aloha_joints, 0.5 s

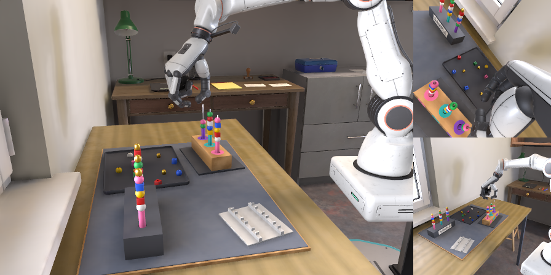R joints 13 14 87 3 72 -74, 643 -46 170, -15 -8 -99, 82 55 -17, 6, tips 24 47 155, 25 87 157, 9 61 105, -14 59 92, -30 56 84. Torso joints 329. Base. Camera 623 981 427, -2 -94 -33, -100 2 0
[0.219, 0.250, 1.519, 0.047, 1.264, -1.294, 0.05, 0.024, 0.047, 0.155, 0.025, 0.087, 0.157, 0.009, 0.061, 0.105, -0.014, 0.059, 0.092, -0.030, 0.056, 0.084, 0.329, 0.000, 0.000, 0.000]

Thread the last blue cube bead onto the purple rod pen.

[0.196, 0.413, 1.401, 0.160, 1.377, -1.708, 0.05, 0.024, 0.046, 0.154, 0.025, 0.087, 0.157, 0.009, 0.062, 0.105, -0.014, 0.058, 0.093, -0.030, 0.056, 0.084, 0.329, 0.000, 0.000, 0.000]
